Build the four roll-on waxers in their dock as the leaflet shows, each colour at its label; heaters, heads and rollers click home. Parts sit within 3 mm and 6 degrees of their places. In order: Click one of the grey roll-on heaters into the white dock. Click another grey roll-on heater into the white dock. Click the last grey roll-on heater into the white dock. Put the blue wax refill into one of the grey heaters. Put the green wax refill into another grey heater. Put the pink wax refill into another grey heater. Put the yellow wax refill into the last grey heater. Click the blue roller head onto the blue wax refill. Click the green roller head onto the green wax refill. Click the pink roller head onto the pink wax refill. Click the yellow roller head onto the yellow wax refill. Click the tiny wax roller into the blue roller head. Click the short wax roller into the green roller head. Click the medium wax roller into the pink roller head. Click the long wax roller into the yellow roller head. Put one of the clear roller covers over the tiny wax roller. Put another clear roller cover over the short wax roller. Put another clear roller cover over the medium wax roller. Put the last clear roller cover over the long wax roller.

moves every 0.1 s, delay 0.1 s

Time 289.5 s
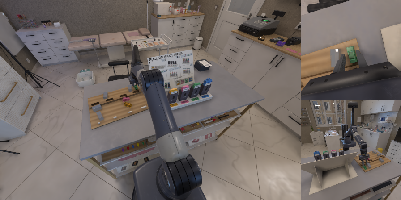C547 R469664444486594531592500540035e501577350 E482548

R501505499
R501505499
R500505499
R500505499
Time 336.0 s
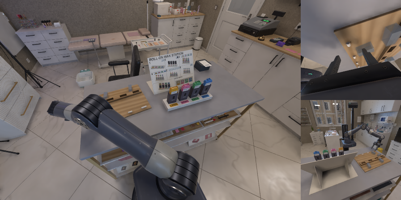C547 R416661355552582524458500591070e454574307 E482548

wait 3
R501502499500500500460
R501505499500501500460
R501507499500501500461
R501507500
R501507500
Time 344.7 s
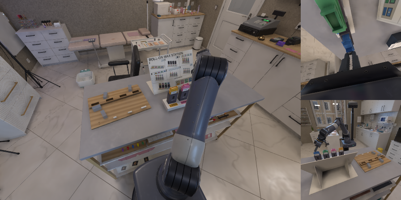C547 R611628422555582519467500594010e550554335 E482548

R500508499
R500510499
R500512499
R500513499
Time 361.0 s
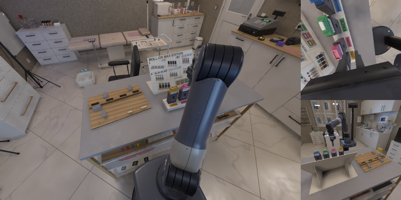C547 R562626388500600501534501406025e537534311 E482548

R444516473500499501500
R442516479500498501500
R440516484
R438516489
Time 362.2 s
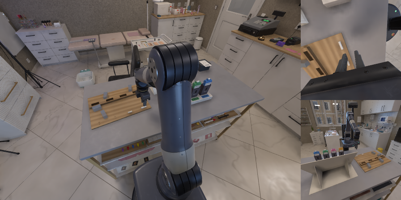C547 R480648376500600500540500408025e508537314 E482548

R453521502500499501500
R465523502500499501500
R477523501
R488520501
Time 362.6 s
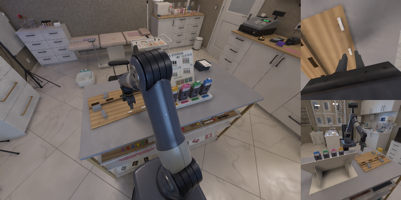C547 R464658376500600500542500409025e498544320 E482548

R497515500
R501509500
hold
hold
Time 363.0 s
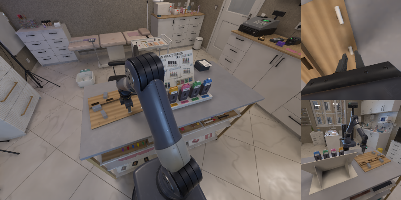C547 R463662376500600500542500409025e496546323 E482548

hold
hold
hold
R502499500
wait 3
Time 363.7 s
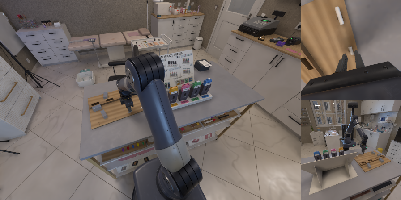C547 R463662377500600500542500409025e496546323 E482548

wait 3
R501508499
R502517499500499500500
R502518499
R501513500
R501507500
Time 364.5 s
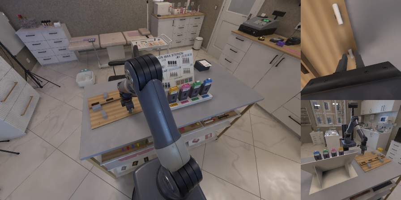C547 R464669376500600500542500409025e495549325 E482548

R501502499
hold
hold
R500499500500500500475
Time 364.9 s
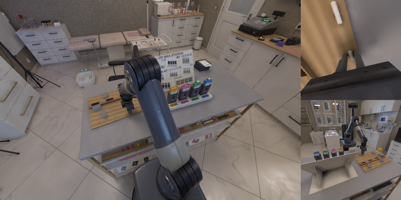C547 R464670376500600500542500409025e494550326 E482548

hold
hold
hold
hold
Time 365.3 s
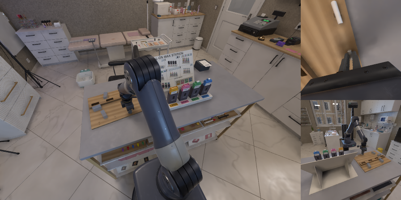C547 R463670376500600500542500409011e494550326 E482548

hold
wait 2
R506490499
R512481498
R526476497500501500500
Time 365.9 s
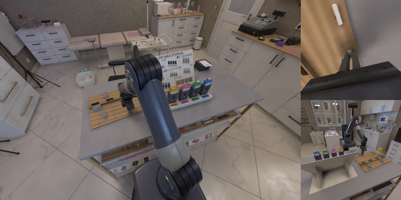C547 R467665376500600500542500409011e497547324 E482548

R539476495
R549475495500502500500
R554476494
R557476494500501499500
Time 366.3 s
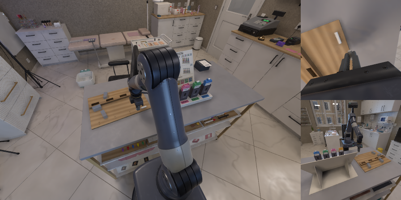C547 R485655374499600500540501408011e509538317 E482548

R558476494500501499500
R558476495500502499500
R558476497
R557477500499502499500
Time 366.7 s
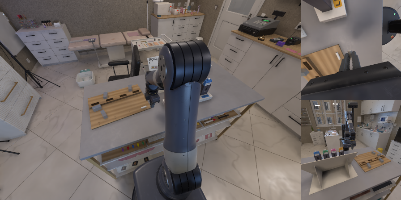C547 R512644372500600501538501408011e521532308 E482548

R557476504
R557475509500502500500
R555475514
R553475522500501499500
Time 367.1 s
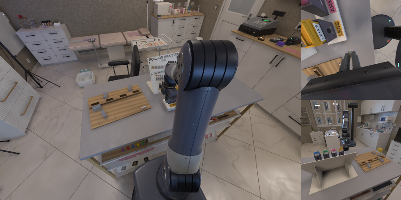C547 R536633377499600500536501407011e529530304 E482548

R549476529500501499500
R543478536500502499500
R538479541500502499500
R533483541
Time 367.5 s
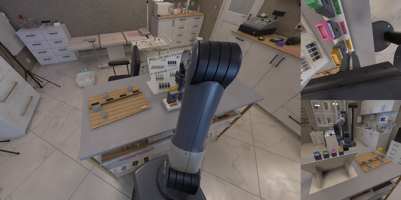C547 R552625391500600500534500406011e536535313 E482548

R528486536
R523491530501501500500
R518496524
R510503514
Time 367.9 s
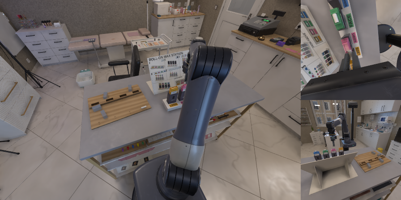C547 R564621405499600500533500406011e541543324 E482548

R504508505
R501507501
hold
hold
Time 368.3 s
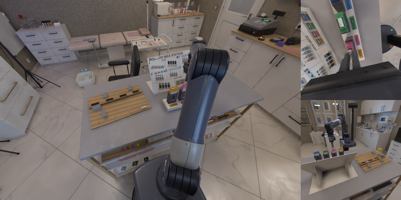C547 R564624406500600500533501406011e542544326 E482548

hold
hold
hold
R499499498
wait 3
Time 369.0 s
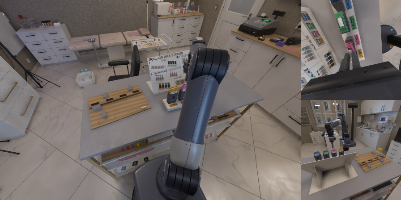C547 R564624406500600500533501405011e542544326 E482548

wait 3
R500501500
R499503500
R499505499
R499505499
R500505499
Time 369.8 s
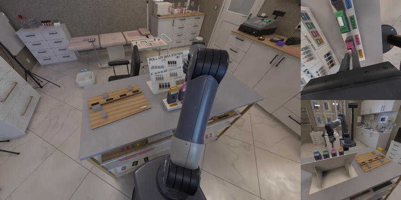C547 R564626406500600500533501405011e542544326 E482548

R500505499
R500505499
R500505499
R500505499
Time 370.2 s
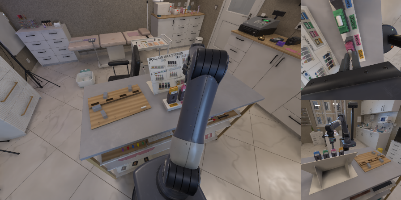C547 R564628406500600501533501405011e542545327 E482548

R500505499
R500505499
R500506499
R500508499
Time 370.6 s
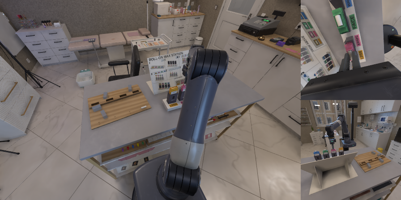C547 R564629406500600501533501405011e542545328 E482548

R500510499
R500511499
hold
R500509499
R500506499
R500504499
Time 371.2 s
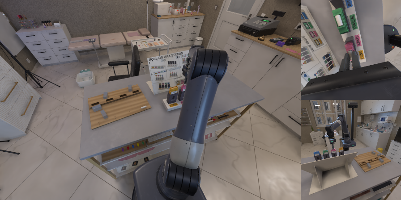C547 R564629406500600501533501406011e542545328 E482548

R500501499
R500499499
hold
hold
R500499499499501500514
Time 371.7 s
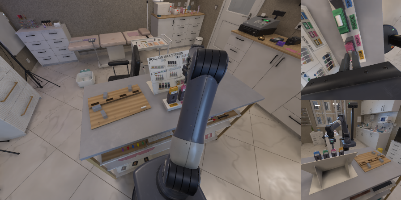C547 R564629406500600501533501405011e542545327 E482548

hold
R500499499500500500500
hold
hold
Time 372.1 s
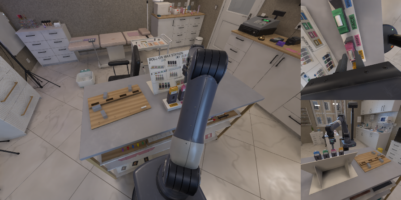C547 R564629406500600500532500405025e542545327 E482548

R500500499
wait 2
R495490498
R488481496
R473479492500499500500
R459486489500498500500
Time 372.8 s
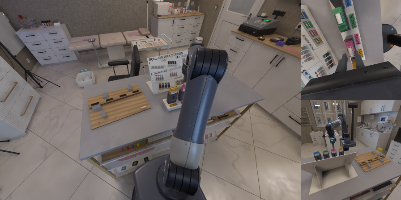C547 R560624405500600500532500405025e539542324 E482548

R448494486500497500500
R442500485
R440505485500498500500
R439508484500497500500
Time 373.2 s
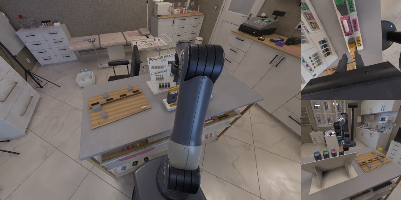C547 R537622400500600500535500406025e529537318 E482548

R440510484
R441512485500498501500
R444517486500498501500
R446524486500498501500
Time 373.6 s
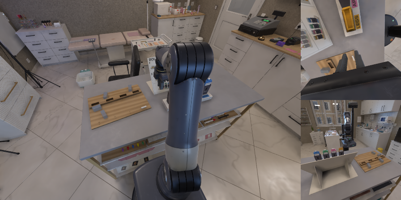C547 R511627393500600500539500408025e520536315 E482548

R453534488500498500500
R460542490500498500500
R472545493
R483544495500499501500
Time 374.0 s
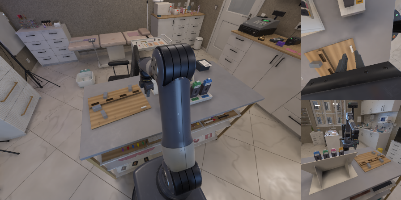C547 R491646388501600500541500409025e512540321 E482548

R492539498
R496532499
R499523499
R500516499
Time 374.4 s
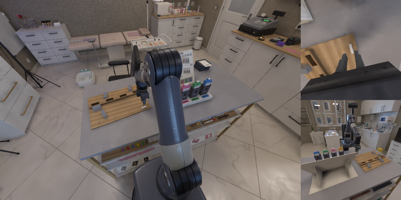C547 R488659388500600500542500409025e508546327 E482548

R501508499
hold
hold
hold
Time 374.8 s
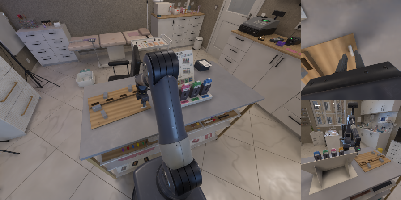C547 R488663388500600500542500409025e508546328 E482548

R501499500
hold
R502499500
hold
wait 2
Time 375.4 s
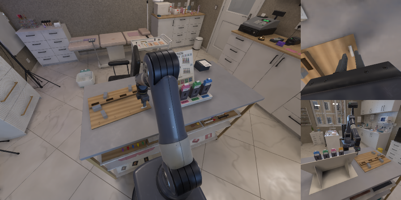C547 R488662388500600500542500409025e508546328 E482548

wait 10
R500508498
R500517498
R500518499
R501513499
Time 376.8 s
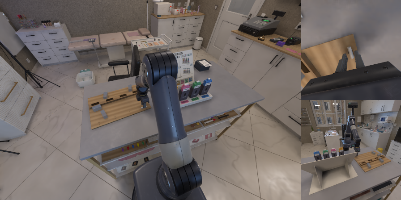C547 R488668388500600500542500409025e507549331 E482548

R501506499
R501502499
hold
hold
R501499499500500500475
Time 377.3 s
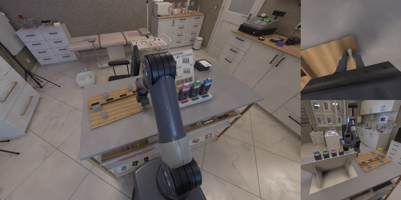C547 R488670387500600500542500409025e507550332 E482548

hold
hold
hold
hold
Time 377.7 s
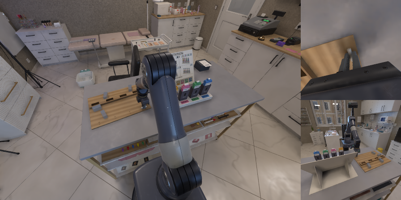C547 R488670387500600500542500409011e507550331 E482548

hold
R502488500
R506475501
R516464502500501500500
R526459504500502500500
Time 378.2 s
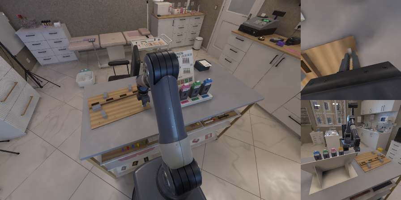C547 R491661388500600500541500409011e510545327 E482548

R536455507500502500500
R543454508500503500500
R547455508500503500500
R548457508500503500500
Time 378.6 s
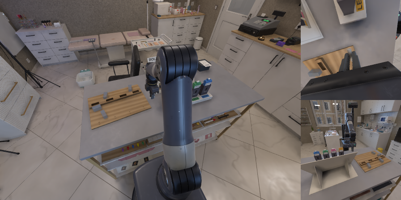C547 R508641392500600500538501407011e519538320 E482548

R549458509500503499500
R549460509499503499500
R546465509
R543471508500502500500
